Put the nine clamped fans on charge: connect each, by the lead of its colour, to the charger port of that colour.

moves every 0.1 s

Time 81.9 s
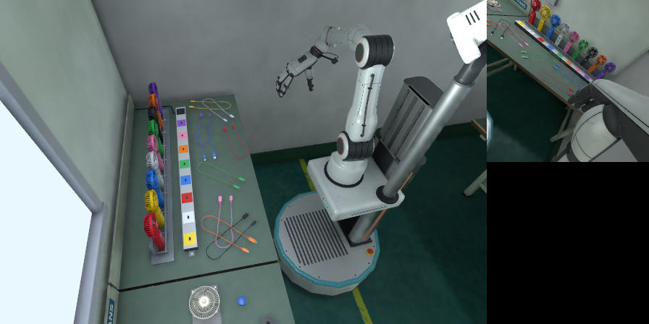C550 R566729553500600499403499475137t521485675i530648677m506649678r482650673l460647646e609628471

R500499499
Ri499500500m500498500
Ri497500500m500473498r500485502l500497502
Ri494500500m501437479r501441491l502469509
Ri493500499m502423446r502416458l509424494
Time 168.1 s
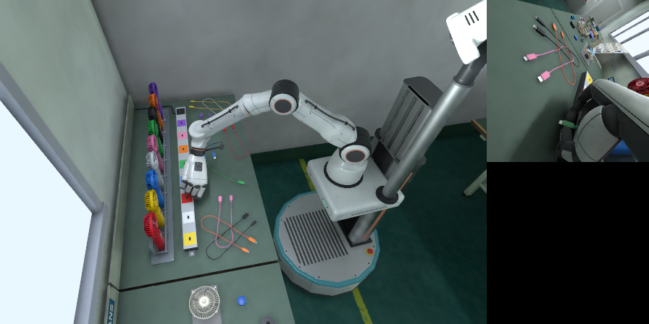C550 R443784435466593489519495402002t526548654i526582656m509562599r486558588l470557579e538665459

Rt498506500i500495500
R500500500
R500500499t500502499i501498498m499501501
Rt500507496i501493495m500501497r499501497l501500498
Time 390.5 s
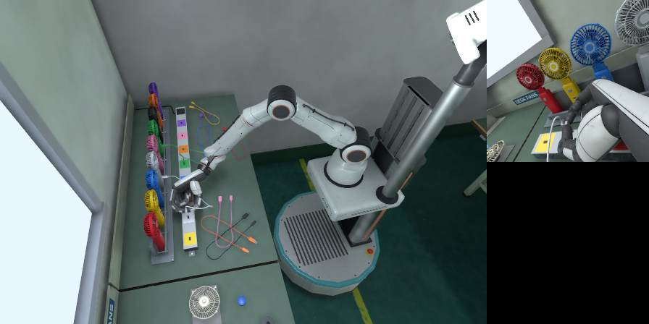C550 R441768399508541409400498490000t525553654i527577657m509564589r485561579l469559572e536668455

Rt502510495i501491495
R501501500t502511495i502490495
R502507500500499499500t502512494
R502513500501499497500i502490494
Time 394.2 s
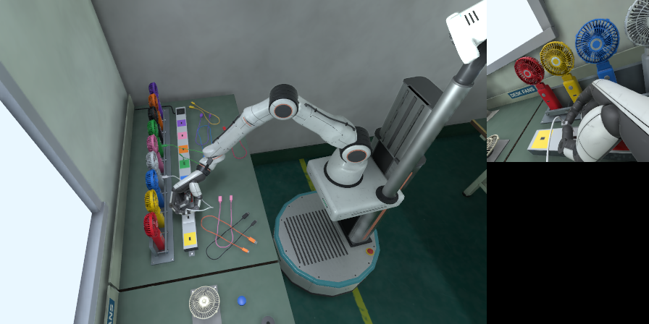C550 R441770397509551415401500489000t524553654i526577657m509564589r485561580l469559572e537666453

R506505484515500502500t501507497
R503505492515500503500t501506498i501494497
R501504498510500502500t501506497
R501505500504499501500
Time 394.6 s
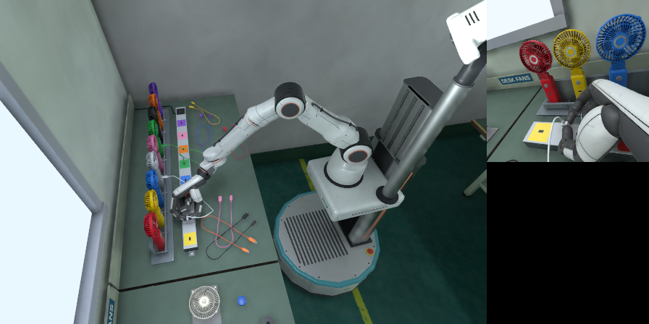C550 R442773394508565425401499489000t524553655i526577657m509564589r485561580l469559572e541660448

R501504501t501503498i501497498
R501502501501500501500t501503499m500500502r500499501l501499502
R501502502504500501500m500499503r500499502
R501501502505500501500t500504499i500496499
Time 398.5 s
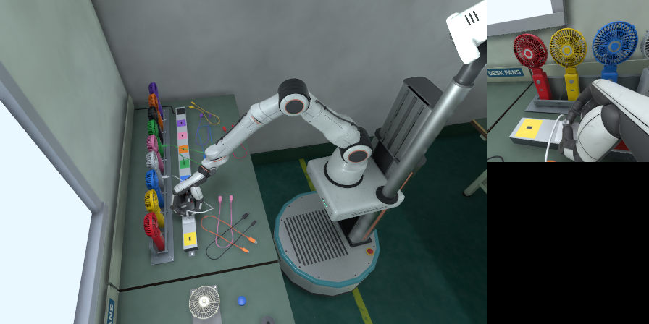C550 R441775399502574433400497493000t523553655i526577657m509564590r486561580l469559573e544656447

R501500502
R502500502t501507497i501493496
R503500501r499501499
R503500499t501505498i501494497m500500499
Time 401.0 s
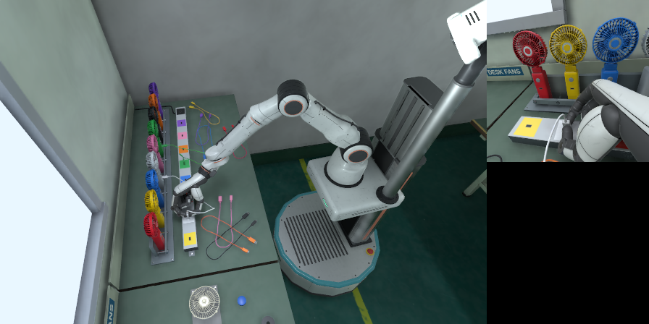C550 R441776399502575433400496493000t524553654i526577656m509564589r486561580l469559572e543657447

hold
hold
R502508500501500500500t503525486i505477485m500500499
R501508500502500500500t503526486i505476484
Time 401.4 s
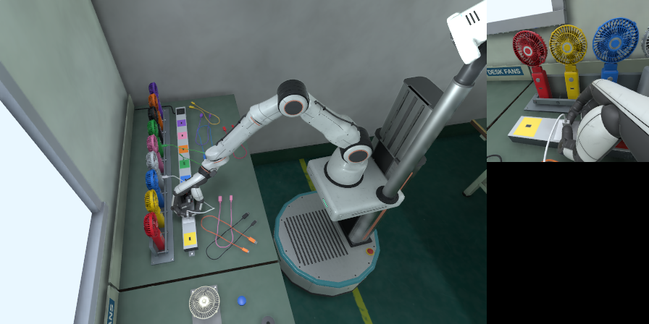C550 R441777399502575434400496493000t525553654i526577657m509564589r486561580l469559572e543657447

R501508500502500500500t503526486
R502507499501500500500
R501508499501500500500
hold
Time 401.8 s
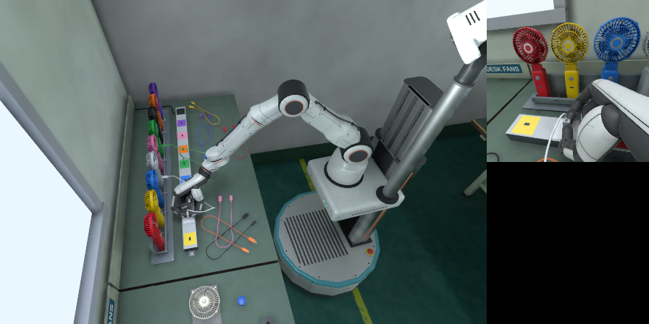C550 R441777400501577436400495493000t524553654i527577657m509564589r486561579l469559572e543657447

hold
R502509499
R503509498
R503509498501500499500t504524487i504477485
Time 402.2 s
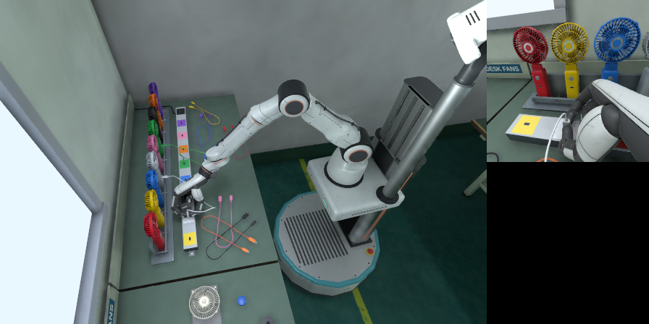C550 R441777400501577436400495493000t524553654i527577656m509564589r486561579l469559572e543657447

R502510498
R502511498501500500500
R502510498501500500500
Ri504478486
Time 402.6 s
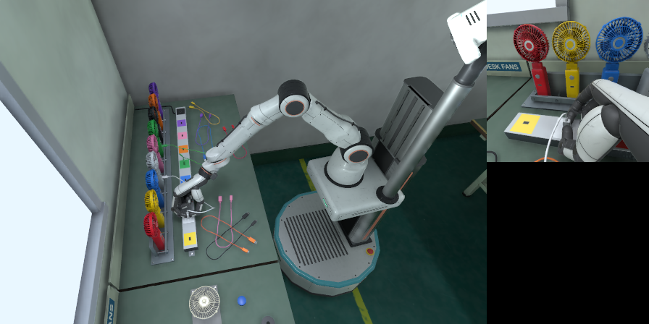C550 R441778400501579438400495493000t524553654i527577657m509564589r486561579l469559572e543657446

hold
hold
R502505498t502512495i502488494
R502501498t501500500i500499500
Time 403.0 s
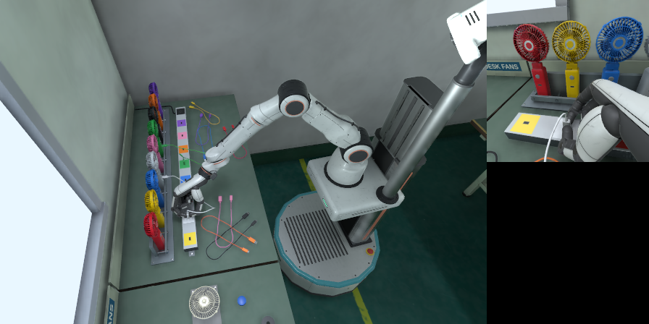C550 R441778400501578438400496493000t524553654i527577657m509564589r486561579l469559572e543656446

R502500499t500499500i500501500
Rt500498500i500502500
R502500500t500498500i500502500
R502499501t500497500i500502500
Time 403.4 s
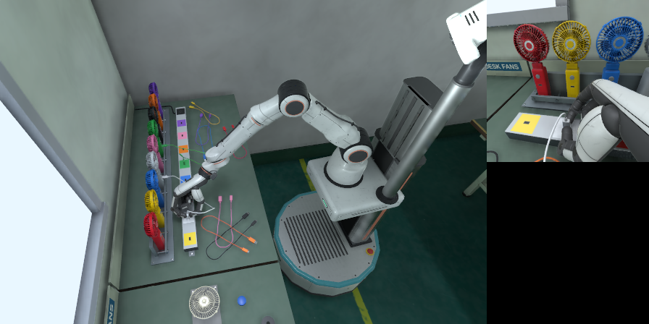C550 R442778400501578438400496493000t524551654i527579657m509564589r486561579l469559572e543656446

R502498504t500493500i499508499m500499506r500497504l501498505
R501496508t500495500i498509499m500499508r500496505l501498506
R500493512t500498500m500501510r500497508l501497511
R500490515t500501500i499501500m500500509l501498507
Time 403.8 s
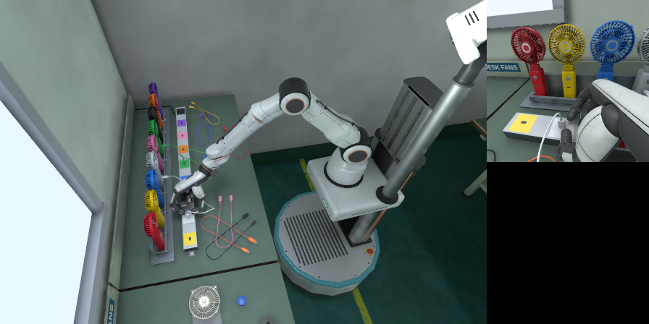C550 R442776404501578438400496493009t524546654i525589656m509563598r486557587l469556581e544655448

R501486519m500499507l501499506
R501483523m500498505r500500503
R501481527m500500503r500500503
R501482527i500499500m500500502r500500503
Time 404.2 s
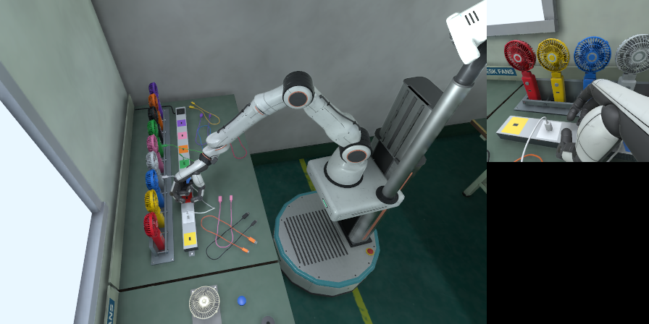C550 R442770412501578438400495493007t524546654i525588656m509561604r486557590l470555585e547652452

R501488517r500500503
hold
hold
Rr500500501
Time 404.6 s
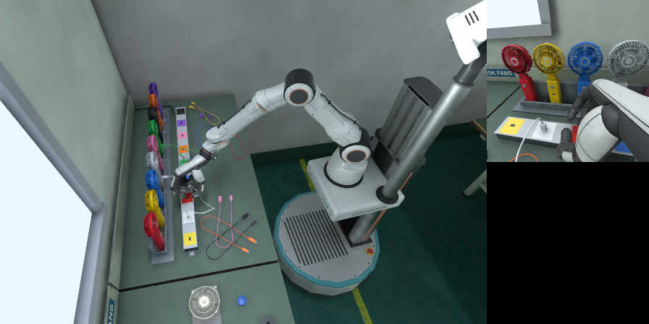C550 R442767417501578438400496493007t524547654i525587656m509561605r486557593l470555585e549651454

R502498501
R507489503
R514479506
R517474507
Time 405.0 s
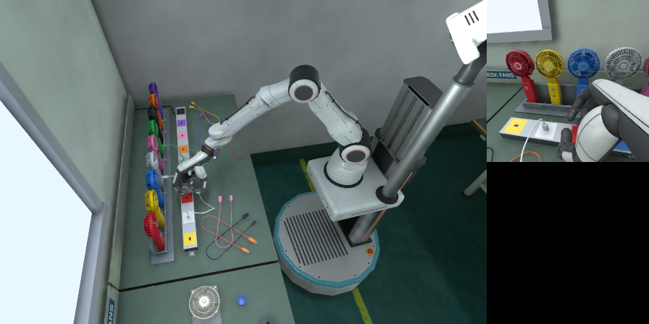C550 R445761419501578437400495493007t524547654i525587656m509561605r486557594l470555585e552648454

R517474507
R516475507
R516477506
R510485503
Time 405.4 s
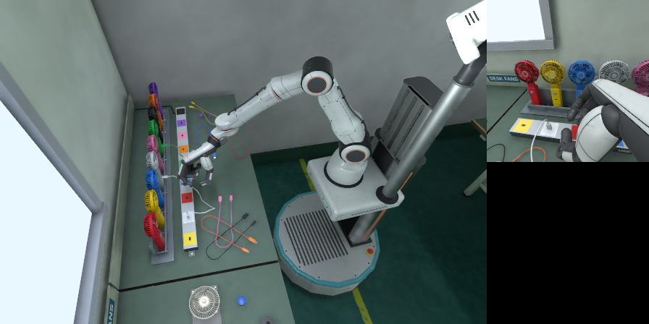C550 R452751421500578438400495493007t524547654i525587656m509561605r486557594l470555585e562640454

R504495501
hold
hold
B500499500
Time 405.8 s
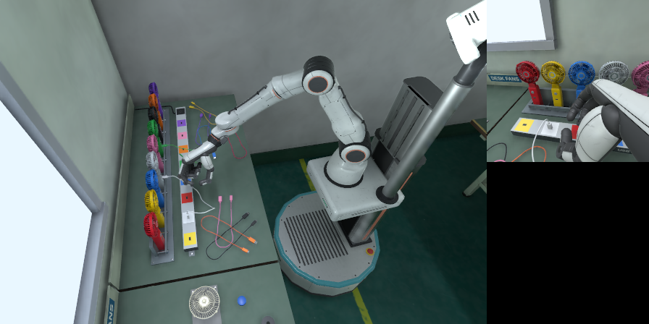C550 R452751421501578438400496493007t524547654i525587656m509561605r486557594l470555585e563640455

B500491500
B501476500
R500499503500500500500 B502461500
B502452500
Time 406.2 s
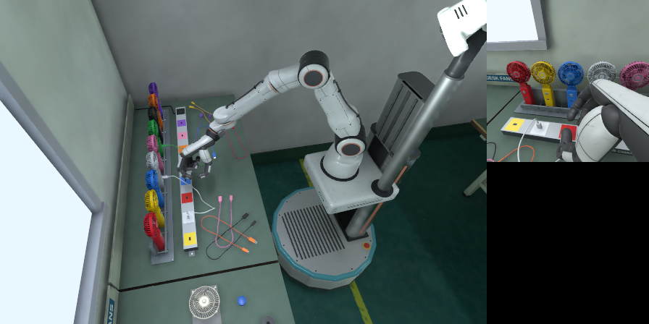C550 R448751433501578438400496493007t524547654i525587656m509561605r486557594l470555585e560640463

B502449499
B501454499
B501464500
B501479500
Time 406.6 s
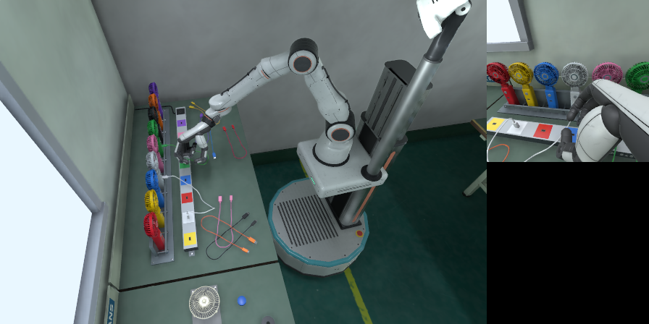C550 R443751451501578437400496493007t524547654i525587656m509561605r486557594l470555585e554640483

R502499497
hold
hold
hold
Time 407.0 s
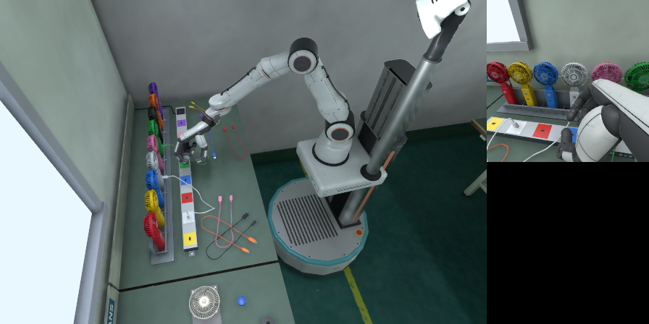C550 R443751451501578438400496493007t524547654i525587656m509561605r486557594l470555585e554640484

hold
hold
hold
R503497510
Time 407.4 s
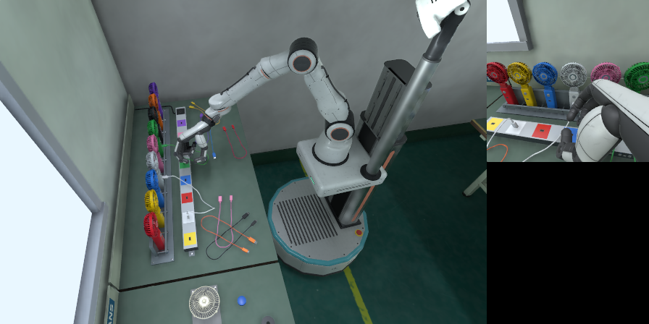C550 R443751452501578438400496493007t524547654i525587656m509561605r486557594l470555585e554640484

R505494522
R506493534502499501500
R506494540505497501500
R506497545507495501500
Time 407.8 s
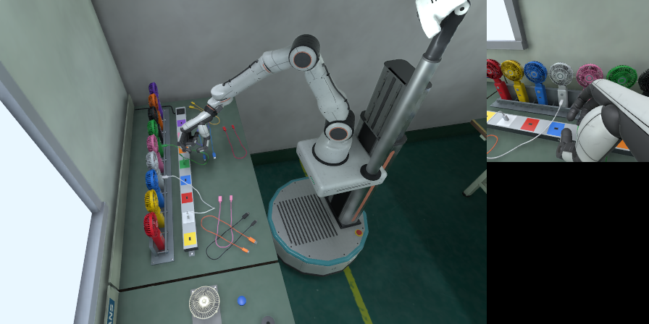C550 R445749468501581442401495490007t524547654i525587656m509561605r486557594l470555585e556639489

R505501546508495501500
R504506546508495501500
R504510545508494501500
R504518542509494501500
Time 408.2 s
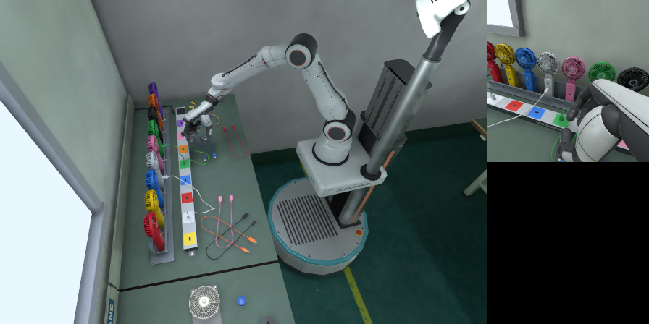C550 R447753489504588452402494481007t524547654i525587656m509561605r486557594l470555585e554642496

R503526538509495501500
R502535528509495501500
R502540519508495502500
R502539508507496502500
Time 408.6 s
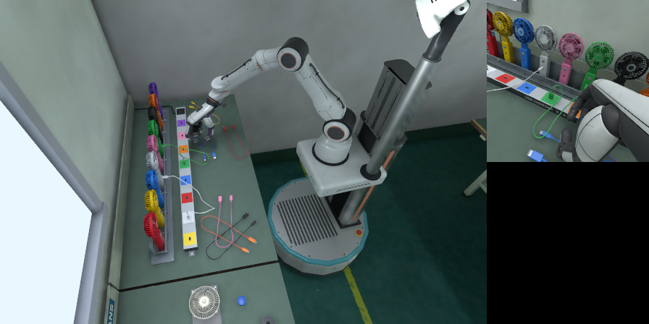C550 R447769501506593463404495473007t524547654i525587656m509561605r486557594l470555585e548648502

R502535501505498501500
R502528496
R502520495
R501509497
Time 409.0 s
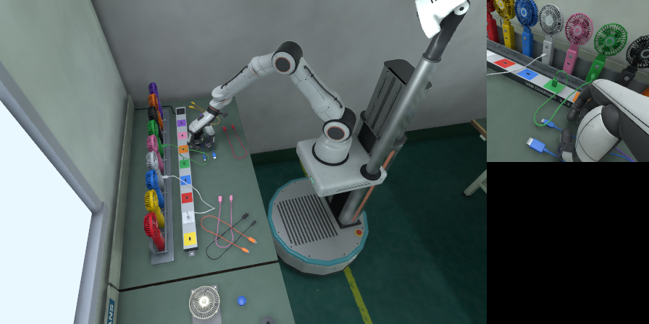C550 R448780500506594466404495471007t524547654i525587656m509561605r486557594l470555585e543653504

hold
hold
R501498499
hold
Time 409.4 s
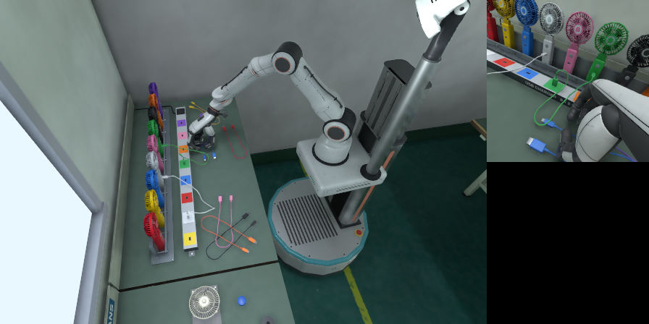C550 R447781500505594466404495472007t524547654i525587656m509561605r486557594l470555585e543654504

hold
hold
hold
R501499499
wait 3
R503500493501498499500
R504502486501497498500
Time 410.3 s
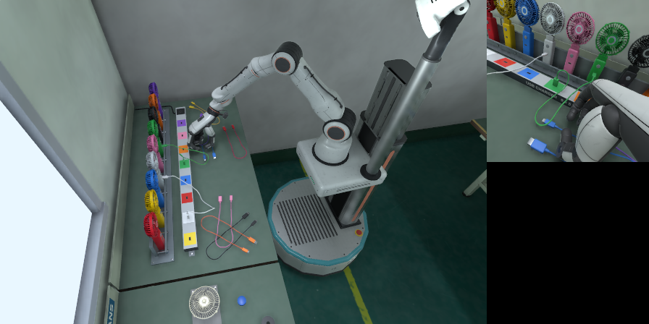C550 R448781498506594466405496470007t524547654i525587656m509561605r486557594l470555585e543653503

R504503483501497497500
R504504484501497497500
R504507488
R503509493500500499500
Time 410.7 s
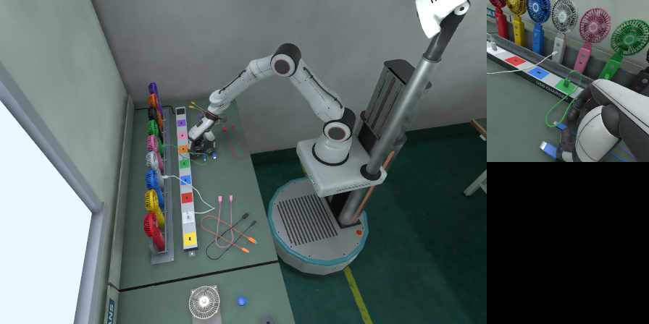C550 R449783492511594468406500467007t524547654i525587656m509561605r486557594l470555585e542654500

R502507497
R501504499
hold
R501501499t500500501
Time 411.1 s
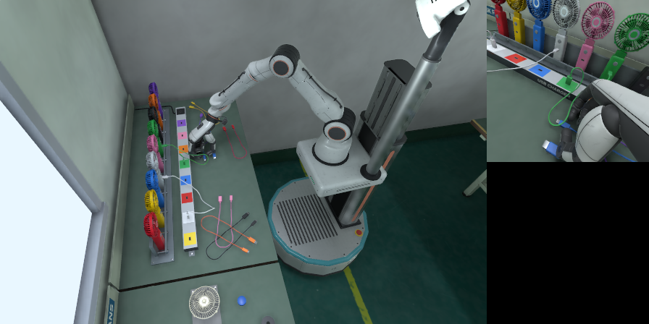C550 R450786491512594468406501467006t524547654i525587656m509561605r486557594l470555585e541655501

hold
hold
R501499499
Rt499502500i500497500
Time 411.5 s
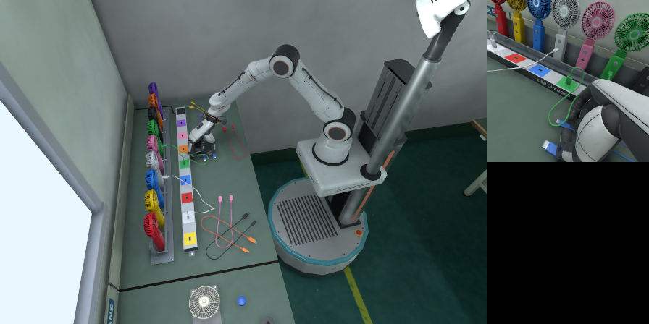C550 R450786491512594468406501467006t525547655i525587656m509561605r486557594l470555585e541655500

R501498500t500505500i501495500
R502498500
Rt500504500i500495500
Rt500503500i500495500
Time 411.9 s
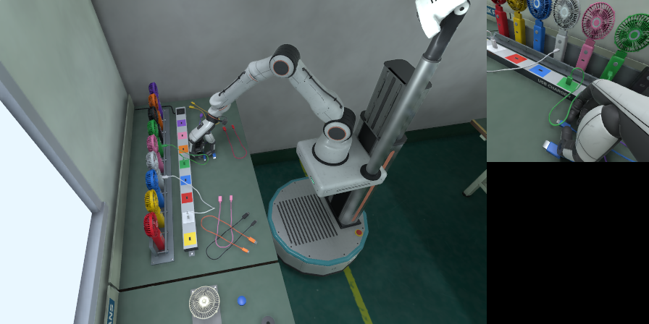C550 R450785491512594468406501467000t524551655i526582657m509561605r486557594l470555585e541654500

Ri500495500
Rt500499500i500499500
Rt500502499i500497499m500500498r500500498l500500498
Rm500500496r500500496l500501497
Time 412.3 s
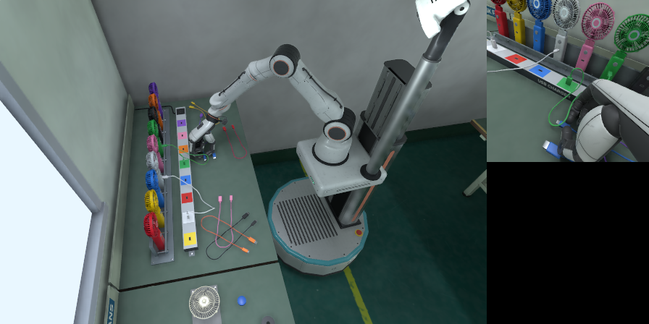C550 R450785491512594468406501467000t524552655i526580657m509561604r486557593l470555584e541654500

Rr500500496l501500496
Rm500500496r500501497l501501497
Rr500501497
Rl500501498
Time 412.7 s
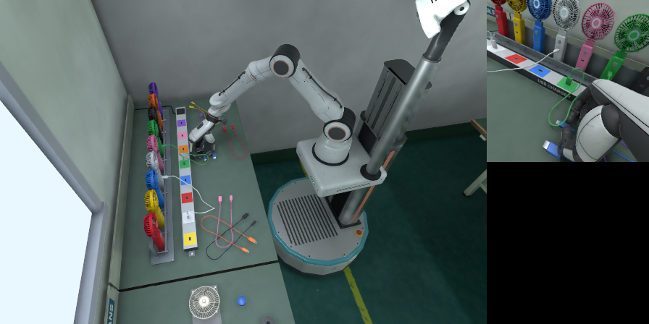C550 R450785491512594468406501467000t524552655i526580657m509562599r486558588l470557580e541654500

hold
hold
R501500500
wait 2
R501499500
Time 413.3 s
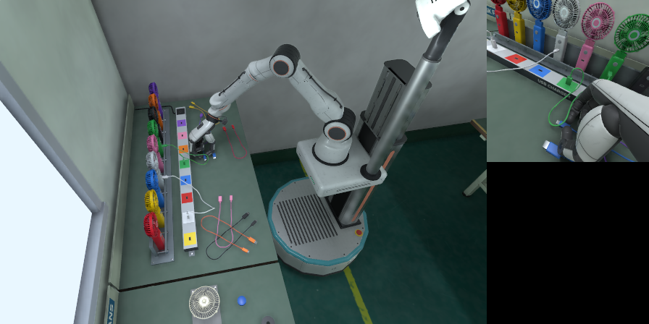C550 R450785491512594468406501467000t524552655i526580657m509562599r486558587l470557579e541654500

R501497500
R501496500
R500495503
R498490517
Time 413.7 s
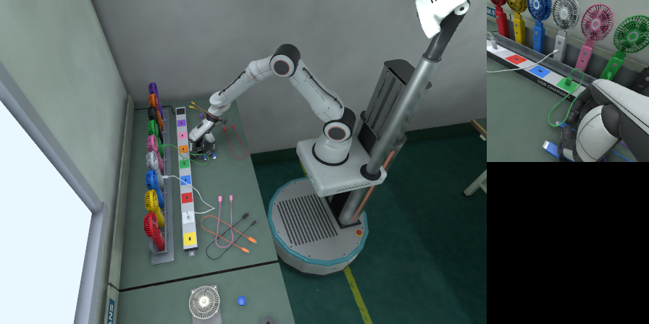C550 R450784492512594468406501467000t524552655i526580657m509561599r486558587l470557579e541654501

R496486530
R497490524
R499496508
hold
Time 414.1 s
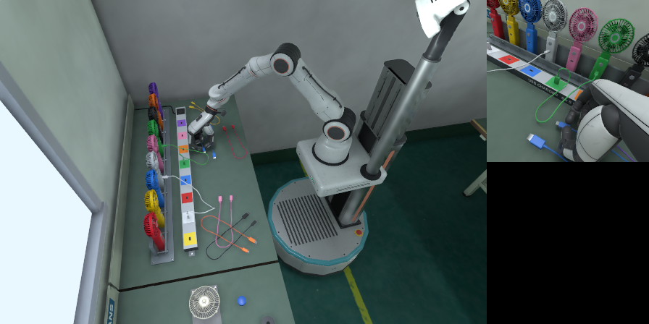C550 R448781500512594468406500467000t524552655i526580657m509561599r486558587l470557579e542655504

hold
hold
R499492502501498501500
R497486504502495503500
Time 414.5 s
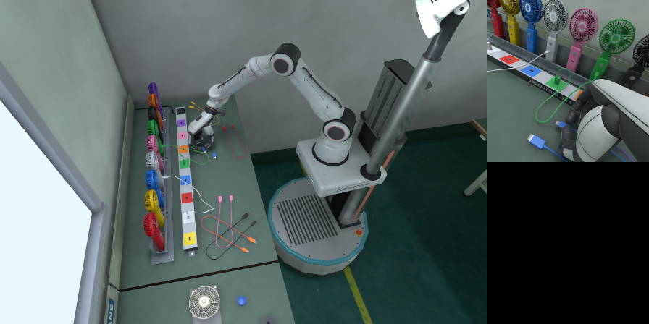C550 R448780500512594468406500467000t524552655i526580657m509561599r486558587l470557579e542655504

R496486505503491505500
R496491504503487507500
R496494504503485508500
R496494505504484508500
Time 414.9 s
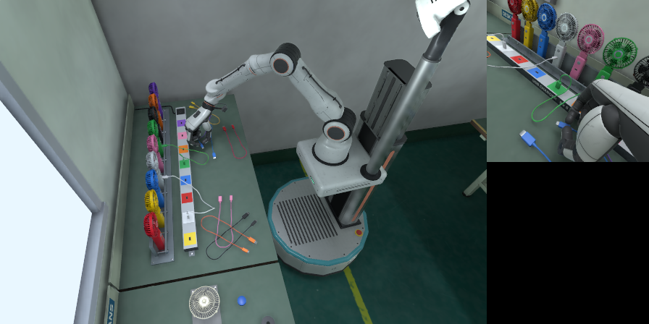C550 R445775503507596475414493450000t524552655i526580657m509561599r486558587l470557579e542656505

R496494505504484508500
R496494505503485507500
R496496505503485507500
R495496505504485508500
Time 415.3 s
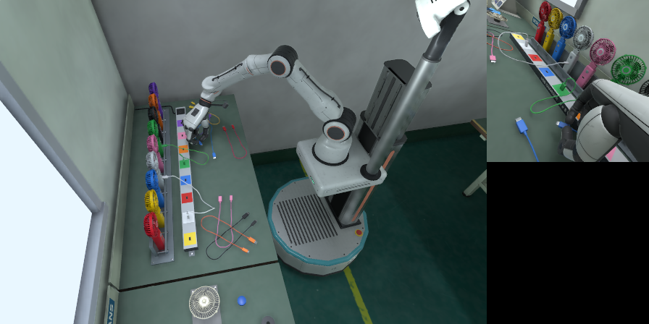C550 R443774505502598481428488432000t524552655i526580657m509561599r486558587l470557579e539659507

R495496505504485508500
R496496505504485508500
R496497506504485508500
R495497506504484508500
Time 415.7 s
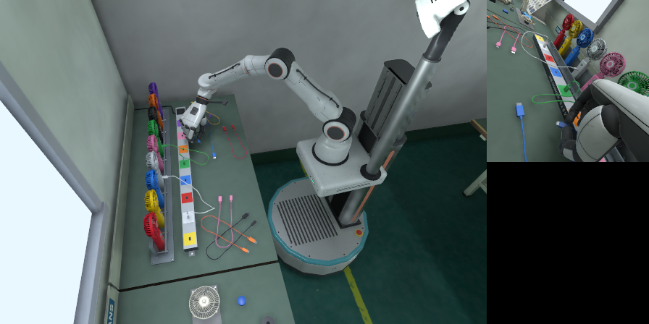C550 R439772508492599487451485414000t524552655i526580657m509561599r486558587l470557579e537663508

R495498506504485508500
R495498505503485507500
R496498505503485507500
R495499506504484508500
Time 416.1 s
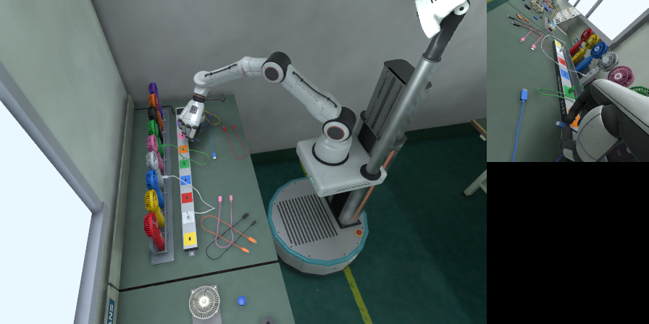C550 R436772511483598489474485404000t524552655i526580657m509561599r486558587l470557579e534668510

R495500506504485508500
R496501505504485508500
R496500505504485508500
R496501505504485507500
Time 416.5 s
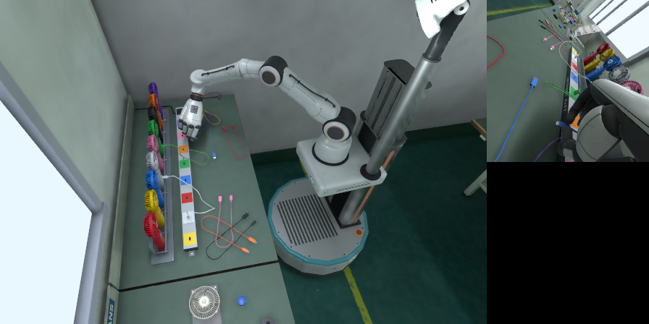C550 R434772514474596490496489401000t524552655i526580657m509561599r486558587l470557579e532673511

R496502505504486507500
R496504505503489506500
R497507505502492504500
R497510504502495502500
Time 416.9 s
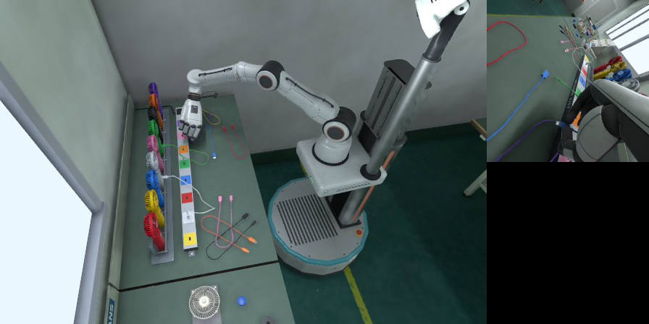C550 R431774516466593488518494402000t524552655i526580657m509561599r486558587l470557579e529679513

R499507502
hold
hold
hold
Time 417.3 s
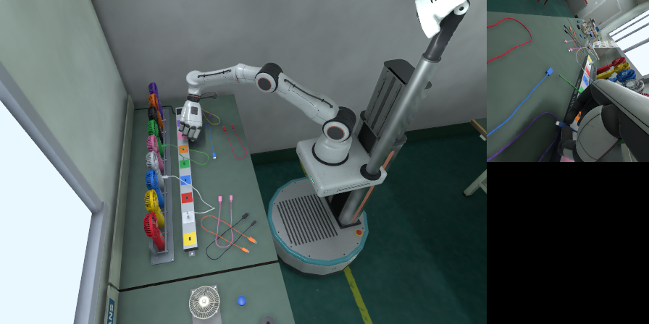C550 R430776517466593489520496402000t524552655i526580657m509561599r486558587l470557579e528681513

R498504498
R496508497500500501500
R496508497
R498505499
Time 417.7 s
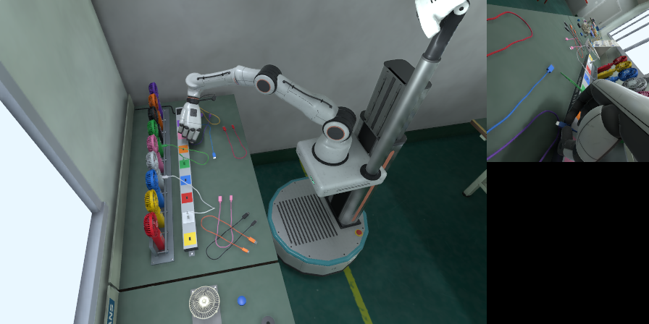C550 R428779516465593489520496402000t524552655i526580657m509561599r486558587l470557579e527684513

R500505499
R500504499
R500502499
R499502499
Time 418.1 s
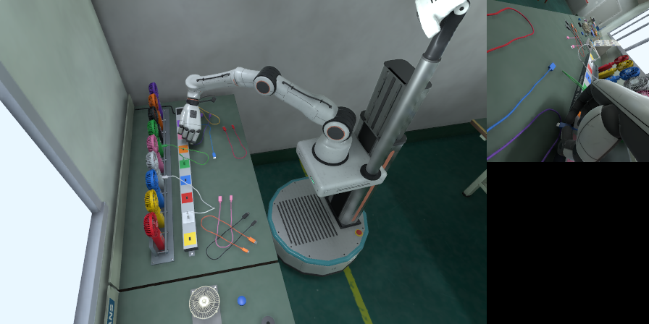C550 R428781516465593489520496402000t524552655i526580657m509561599r486558587l470557579e527685513

hold
hold
hold
R500502499t500501499i500499499
R500503499t500501500i500499500
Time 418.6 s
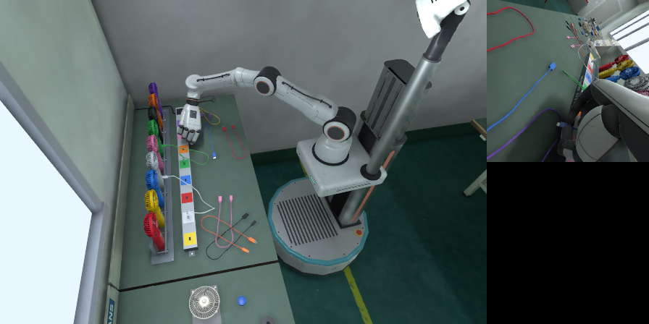C550 R428781516465593489520496402000t524552655i526580656m509561599r486558587l470557579e527686513

R499505499t500499500i500501500
R498506499t500498500i500502500
Rt500497500i500503500
Rt500497500
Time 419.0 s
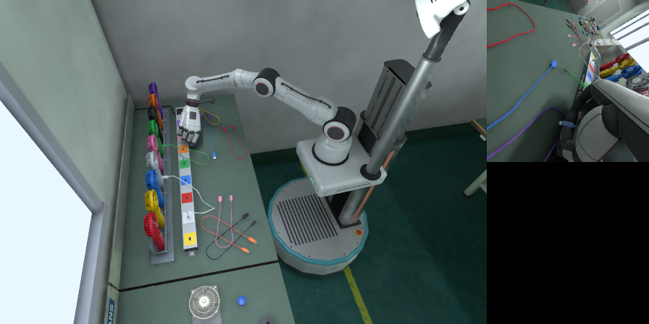C550 R427783516465593489519496402001t525550654i526583657m509561599r486558587l470557579e526687513

Ri499502500
Rt499503500i500497500m499500507r500499506l500498506
R501499500t499506500i500495500
hold
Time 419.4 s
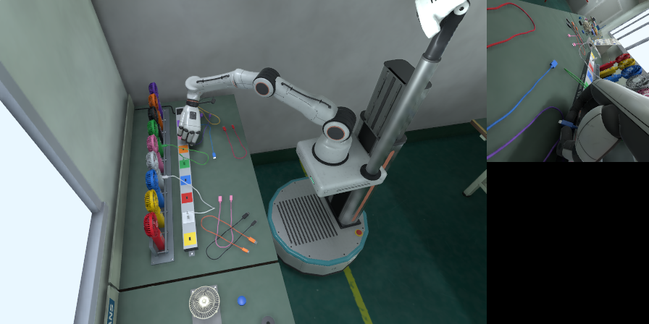C550 R427783516465593489519496402000t525551655i525582657m509561605r486557593l469555584e526687513

Rt499502499i500498499m500501501l501500501
Rt500507496i502492495m500501497r500501497l501501497
R501500499500500500500t501512493i503487492m500500495r500500496l501501496
Rt501514493i503486492r500500496
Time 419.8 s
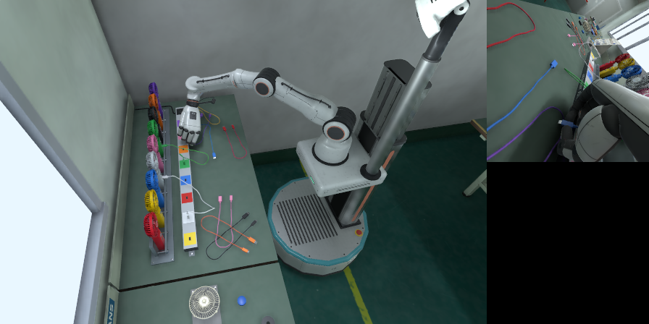C550 R427784516465593489519496402000t525552654i526580656m509562602r486557591l470556582e526687513

Rt501514493m500500495r500500496l501501496
Ri502487494m500500496r500500496
Rm500500496r500501496l501501497
Rm500500496r499501496l500501497
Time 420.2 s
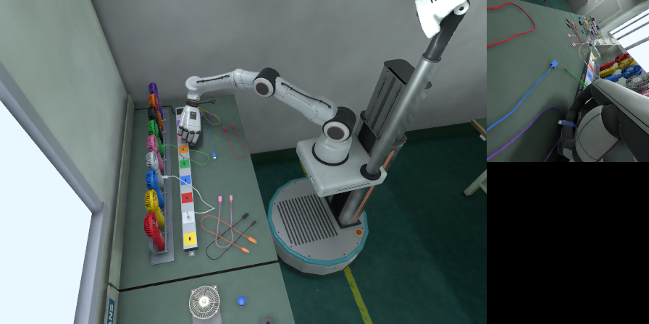C550 R427784516465593489519495402000t525552654i527580656m509561597r486557586l470557578e526687513

Rm500500496r499501496l500501497
Rm500500496r499501496l500501497
R502498499t502514494m500501496r500501497l500501497
R503495499
